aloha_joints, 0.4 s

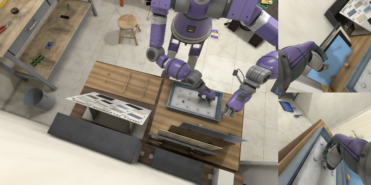R joints 54 1 -64 89 34 -55 -31, 408 212 865, 35 12 -93, -3 99 12, 2, tips 17 34 106, 20 57 108, 6 45 63, -10 43 56. L joints 59 71 -39 120 53 -49 21, 523 264 1062, 34 1 -94, -86 41 -31, 15, tips 15 -32 125, 23 -62 125, 6 -61 125, -10 -40 66. Torso joints 483. Camera 836 -28 1853, -34 -18 -92, -31 95 -7
[1.033, 1.247, -0.684, 2.087, 0.921, -0.851, 0.370, 0.15, 0.015, -0.032, 0.125, 0.023, -0.062, 0.125, 0.006, -0.061, 0.125, -0.010, -0.040, 0.066, 0.939, 0.025, -1.126, 1.555, 0.597, -0.952, -0.534, 0.02, 0.017, 0.034, 0.106, 0.020, 0.057, 0.108, 0.006, 0.045, 0.063, -0.010, 0.043, 0.056, 0.483]

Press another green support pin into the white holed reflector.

[1.033, 1.247, -0.684, 2.086, 0.921, -0.851, 0.369, 0.14, 0.015, -0.032, 0.125, 0.023, -0.062, 0.125, 0.006, -0.061, 0.125, -0.010, -0.040, 0.067, 0.940, 0.025, -1.125, 1.555, 0.598, -0.952, -0.533, 0.07, 0.017, 0.030, 0.106, 0.019, 0.060, 0.108, 0.006, 0.045, 0.063, -0.010, 0.043, 0.056, 0.483]
